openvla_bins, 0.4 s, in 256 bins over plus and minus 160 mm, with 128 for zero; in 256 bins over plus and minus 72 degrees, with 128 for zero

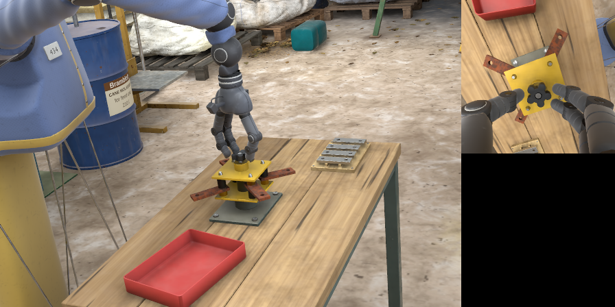R 24 -7 1743, 13 92 38, -67 -20 72, 48, tips 0 -36 177, 15 35 178, -15 34 178. Base. Camera 816, -12 -92 -37

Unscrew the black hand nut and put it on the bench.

129 129 127 128 128 128 70 128 134 128 128 122 128 128 122 128 128 128 128
